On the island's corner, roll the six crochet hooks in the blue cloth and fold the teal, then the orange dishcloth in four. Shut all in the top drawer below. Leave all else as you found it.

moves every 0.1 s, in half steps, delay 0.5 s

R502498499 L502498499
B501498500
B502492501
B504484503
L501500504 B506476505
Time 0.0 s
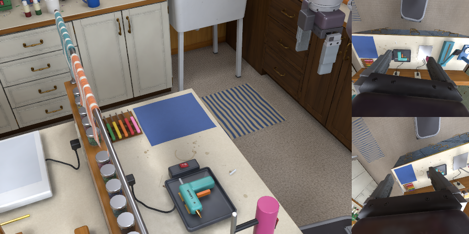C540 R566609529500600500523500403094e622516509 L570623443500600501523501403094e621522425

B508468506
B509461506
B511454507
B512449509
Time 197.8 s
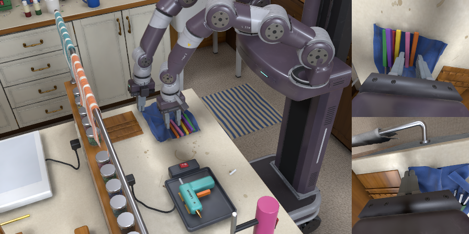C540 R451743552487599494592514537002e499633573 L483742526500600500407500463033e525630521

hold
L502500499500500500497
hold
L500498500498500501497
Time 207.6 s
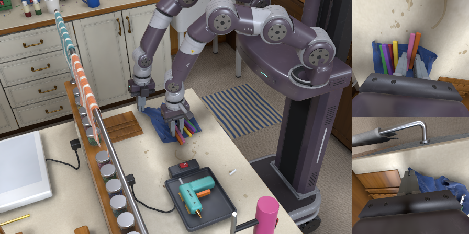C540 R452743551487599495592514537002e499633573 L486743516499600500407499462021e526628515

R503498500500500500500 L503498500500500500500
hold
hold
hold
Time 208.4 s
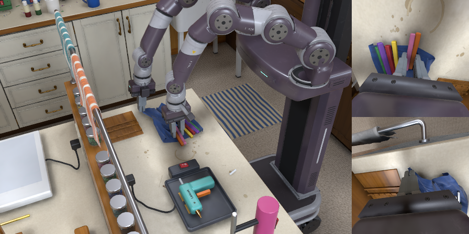C540 R452743551488599494592513537002e499633573 L487743515499600500407499462021e526628514

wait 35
L506500498499500498500
hold
hold
hold
hold
hold
hold
hold
hold
hold
hold
hold
hold
hold
hold
hold
hold
hold
hold
hold
hold
hold
hold
hold
hold
hold
hold
hold
hold
hold
hold
R506498495
R513498487
R514498486
R513498487501500502500
R511500491
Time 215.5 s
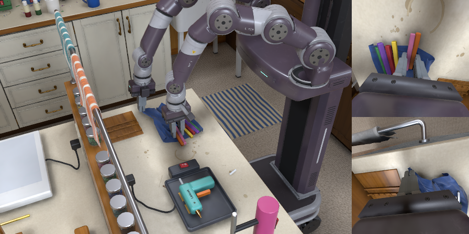C540 R452743551488599494592513537002e499633573 L487743515499600500407499462021e526628514

R508500494501500502510 L503498500
R506498498500502503507
hold
R503498500500500500500
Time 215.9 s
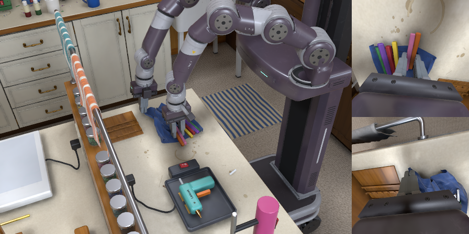C540 R455743548488599495592514537002e501632571 L487743514499600500407499462021e526628514

R502498499500500500508
R503496500
R503494500
R503488500502500499500
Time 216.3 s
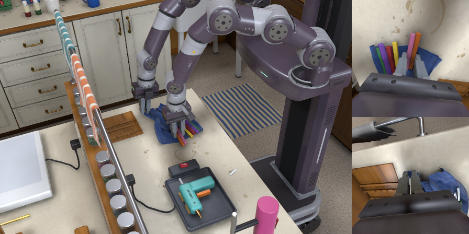C540 R456743547486599495592515537008e501632570 L488743514499600500407500462021e526628514

R504482499
R507474499500500497500
R509470498502500496500
R510474497502500496500
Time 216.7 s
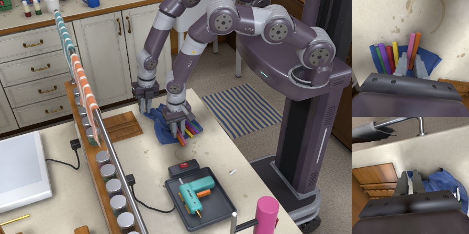C540 R456743547486599495592515537016e501631570 L487743514499600500407499462021e526628514

R515480496500500497497
R522490492501500494500
R531496488499500493496
R542498482498500491500
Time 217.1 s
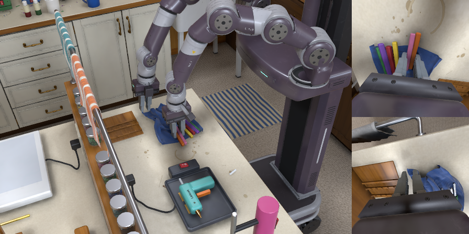C540 R456739547488599496592513537016e502629571 L488743514499600500407499462021e526628514

R551498480498498491500
R555500479498498491500
R554500477498500491497
R545500479498500491500
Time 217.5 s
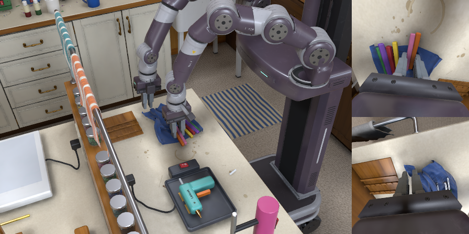C540 R461736546492600496593509537011e504625570 L487743515499600500407499462021e526628514

R533500487497500493500
R522506492498500494500
R513510497
R506516498
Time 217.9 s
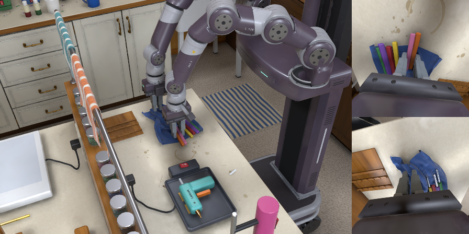C540 R472736541498600495593504537005e508623567 L488743514499600500407499462021e526628514

R504518499
R503512500
hold
hold
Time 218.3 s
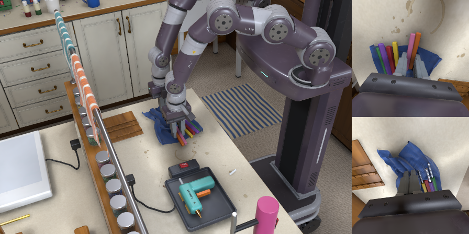C540 R477737539502600494593500537005e509623566 L488743514499600500407499462021e526628514

R503498500
hold
hold
R503498500
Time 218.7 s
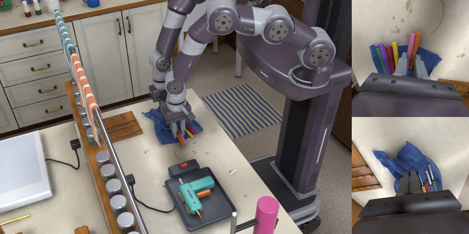C540 R477740539502600494593500537005e508626565 L488743514499600500407499462021e526628514

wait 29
R503502500
R503508500501500502500
R502510499
R502508499
R502508499
R503508500501500502500
R503506500
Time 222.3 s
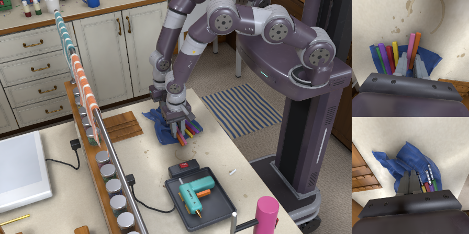C540 R477741539502600494593500537005e508626565 L488743514499600500407499462021e526628514

hold
hold
hold
hold
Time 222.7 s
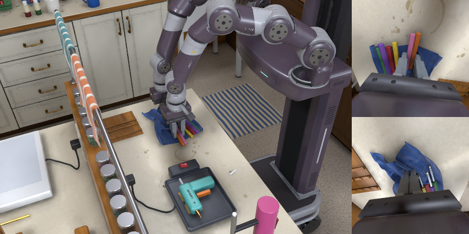C540 R477743539502600495593500537005e508628564 L488743514499600500407499462021e526628514

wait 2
R502504499
R502510499
R503512500
R503514500
R503516500
R503518500 L500500500
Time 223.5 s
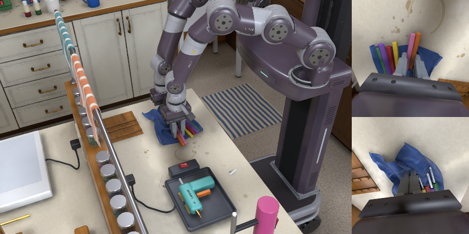C540 R477744539501600495593501537005e508629563 L488743514499600500407499462021e526628514

hold
hold
hold
hold
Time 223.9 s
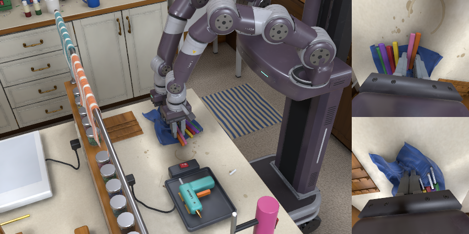C540 R477745538501600495593501537006e507630563 L488743515499600500407499462021e526628514

hold
hold
R503516500
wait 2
R503518500499500498500
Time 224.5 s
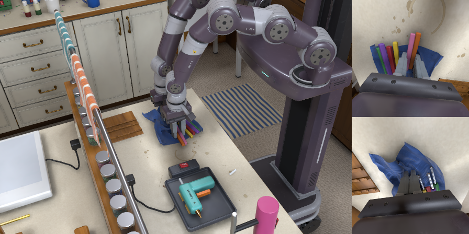C540 R477745538501600496593501537006e507630563 L488743515499600500407499462021e526628514

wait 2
L500500500500500500479
L500500497
L502498493
L504498492
L504500492
L502500490
L502498490500500497500
L502498490
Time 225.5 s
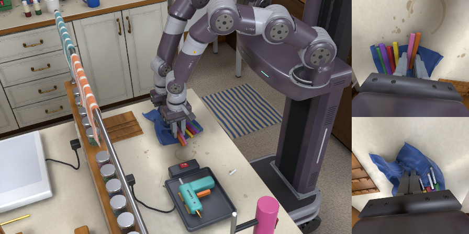C540 R477745538501600496593501537006e507630563 L488743514499600500407499463021e526628514

L502500490
L502500490
L504498489
R504518502 L504498489
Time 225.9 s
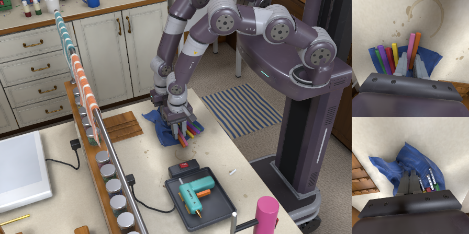C540 R477745538501600496593501537006e507630563 L489743512499600500407499462021e526628513

L504498489
L506498488
L507498487
L506498488
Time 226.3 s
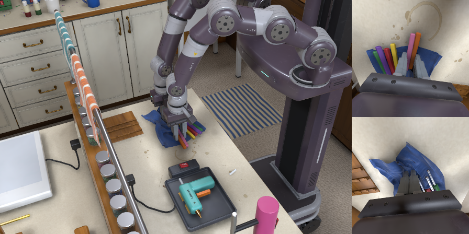C540 R477745538501600495593501537005e507630563 L489744511500600500407500463021e526628511

L506498488
L506498488
L507498489
L505498491
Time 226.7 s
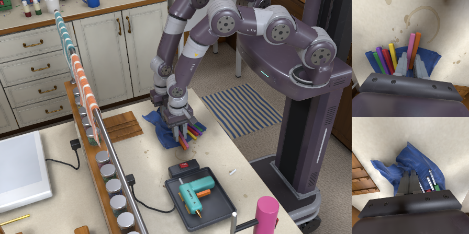C540 R477745538501600495593501537005e507630563 L489744509500600500407500462021e526628511

L504500492
L502500493
hold
hold
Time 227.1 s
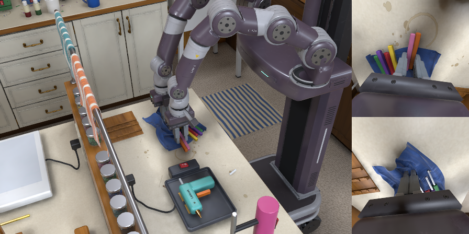C540 R477745538501600495593501537005e507630563 L491744507500600500407500462021e526627509

hold
hold
hold
hold
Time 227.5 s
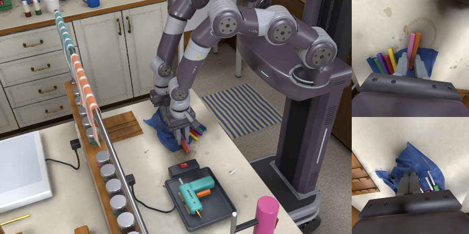C540 R477745538501600495593501537005e507630563 L491744505500600500407500462021e527627508

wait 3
R505506503500498500504
R504496502502498499509
R501490502502500499500
R502486499500500500506
R504488492
R503494485500500500506
R501498476
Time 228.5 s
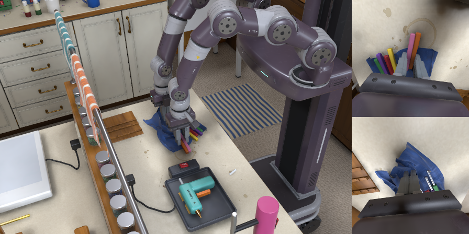C540 R477745538501600496593500538014e507630563 L491744505501600500407501462021e527627508

R502498470500500500506
R502498473
R502498480
R502500490
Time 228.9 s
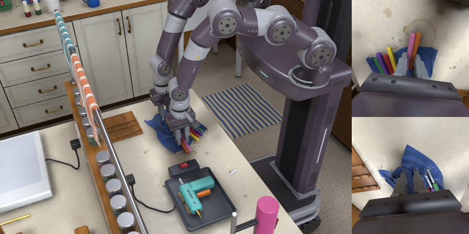C540 R477743536502600496593500538026e508629562 L491744505500600500407500462021e527627508

R503504495
R503506497
R502510499
R503512500
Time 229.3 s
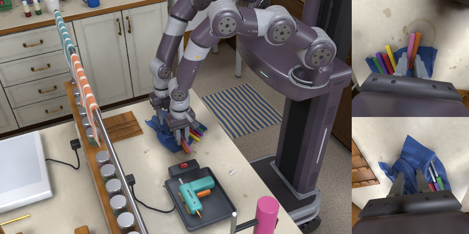C540 R477743531502600496593500538032e509630559 L491744505500600500407500462021e527627508

R503514500
hold
hold
hold
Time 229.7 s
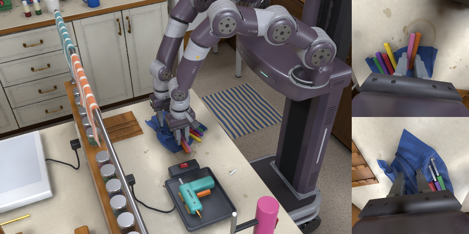C540 R478744530502600496593499538032e509632559 L491744505500600500407500462021e527627508

hold
hold
R501506502
R501504502
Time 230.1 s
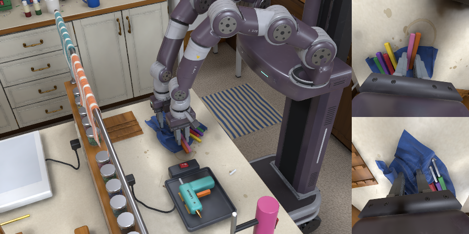C540 R478745530502600496593500538032e509632558 L491744505500600500407500462021e527627508

R503504500500500500500
hold
R503502500
hold
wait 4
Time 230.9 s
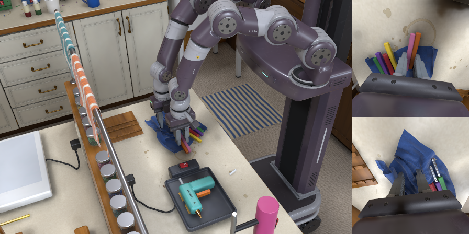C540 R478745530502600497593500538032e509632558 L491744505500600500407500462021e527627508

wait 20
R504502502500500500494
hold
hold
hold
R504504502499500498496
hold
R504502502
hold
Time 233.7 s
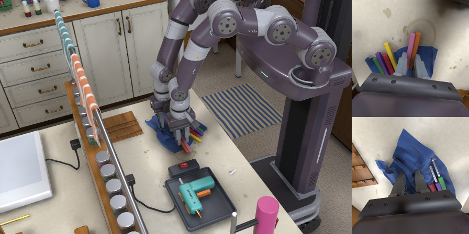C540 R478745530501600497593500538026e509632558 L491744505500600500407500462021e527627508

R504502502500500500495
hold
hold
R504504502
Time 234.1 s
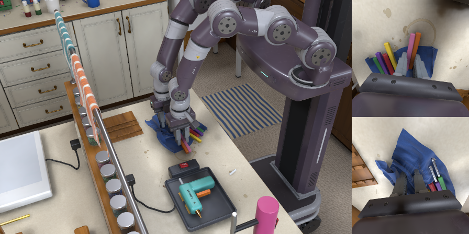C540 R478745530502600496593500538022e509632558 L491744505500600500407500462021e527627508

R504502502500500500495
R505502503
hold
hold
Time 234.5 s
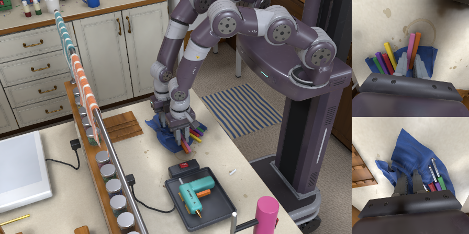C540 R478745530502600496593500538017e509632558 L491744505500600500407500462021e527627508

R504504502502500499497
hold
R504502502
hold
R504502502499500498497
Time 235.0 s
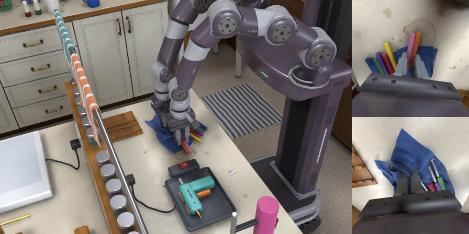C540 R478745530501600496593500538012e509632558 L491744505500600500407500462021e527627508

hold
R504502502500500500504
hold
R504502502500500500495
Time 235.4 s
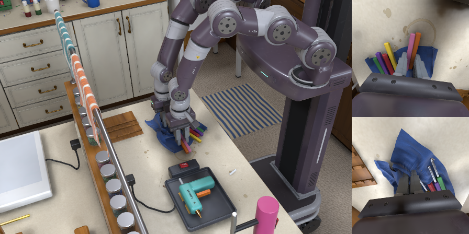C540 R478745530502600497593500538009e509632558 L491744505500600500407500462021e527627508

hold
hold
hold
hold
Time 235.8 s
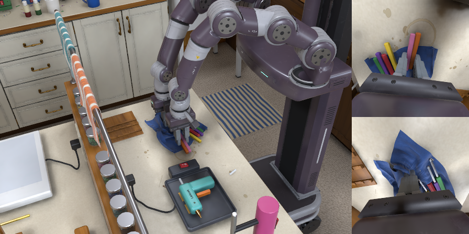C540 R479745530502600497593500538004e509632558 L491744505500600500407500462021e527627508

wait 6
L502498499
L503498495
L505498493
L507498492
L507498492
R503500503 L504498492
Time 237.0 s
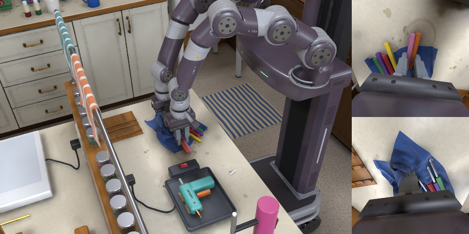C540 R479745530502600497593500538002e509632558 L491744505500600500407500462021e527627508

L504498492
L505498493
L507498492
L507498492
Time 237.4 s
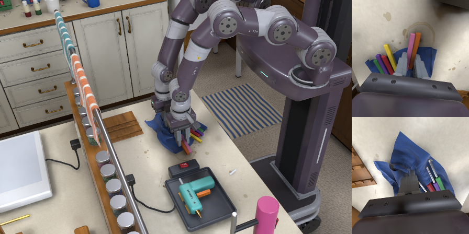C540 R479745530502600497593500538002e509632558 L492744503500600500407500462021e527627507

L505496491
R503500503 L505496491
R503498503 L507498489
L507498489
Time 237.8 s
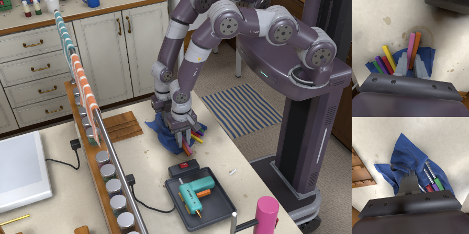C540 R479745530502600497593500538002e509632558 L492744502500600500407500462021e527626506

L507496489
L507496489
L507498489
L507498489
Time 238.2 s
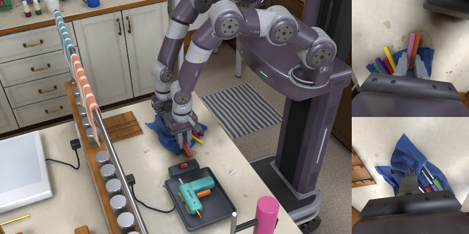C540 R479745530502600496593499538002e509632558 L493744500500600500407500462021e527626505

L505496491
hold
R499498508
R501498502500500500500 L501498502500500500500
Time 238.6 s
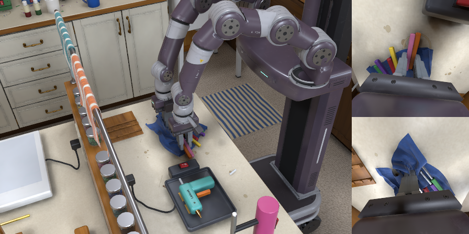C540 R479745530502600496593499538002e509631558 L494744498500600500407500463021e528626503

hold
hold
hold
hold
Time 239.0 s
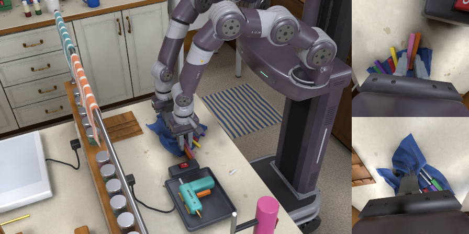C540 R479745529502600496593500538002e509631558 L494743498500600501407500462021e528626503

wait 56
R499498506
R499498508
R498498514
R497498515
R497500515
R498500517504500502500 L505496496
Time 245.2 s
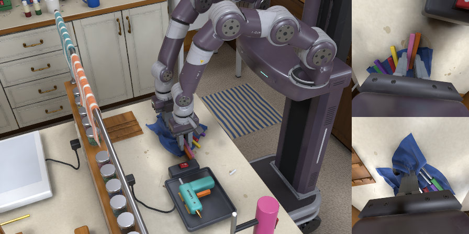C540 R479745529503600495593499538002e509631558 L494744498500600501407500463021e528626503

R497500518
R497498512
R499498511
R498498510
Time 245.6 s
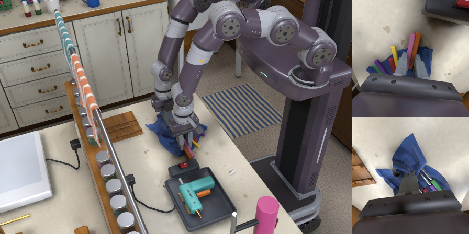C540 R479745530503600494592500538002e509631559 L493744498500600501407500462021e528626503

R498498510
R498498510501502502500
R500498510
R500498510
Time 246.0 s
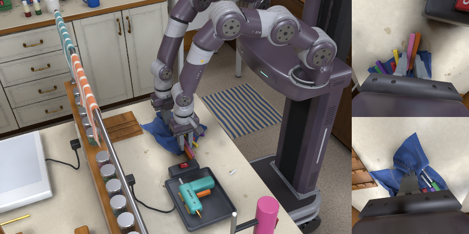C540 R478745533502600496592500538002e508631560 L494743498500600501407500463021e528626503

R499498511
R499498511
R498498510
R498498510501500502500
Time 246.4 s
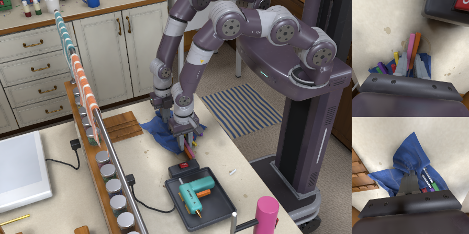C540 R477745535501600497593500537002e508630561 L494743498500600501407500462021e528626503

R501498507
hold
R501498502
hold
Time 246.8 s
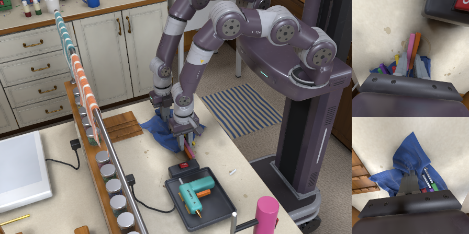C540 R477745537501600497593500537002e508630562 L494743498500600501407500462021e528626503

hold
hold
hold
hold
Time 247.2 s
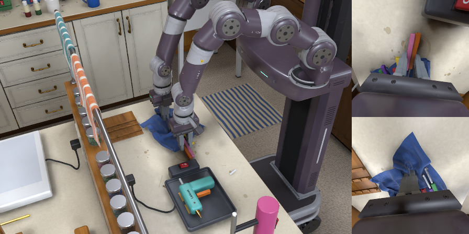C540 R477745538501600497593500537002e507630563 L494743498500600501407500462021e528626503

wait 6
L503496497498500501505
L505494493
R501498502 L507492492
L507490492
L505482493
L508476494
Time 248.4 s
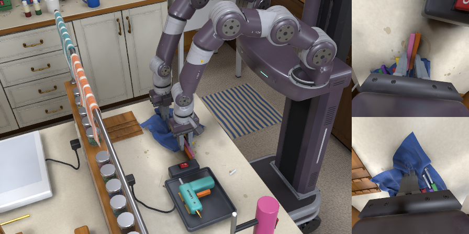C540 R476745538501600497593500537002e507630563 L494743498500600500407500463021e528626503

L512474496
L515478496
L521486494
L529494492
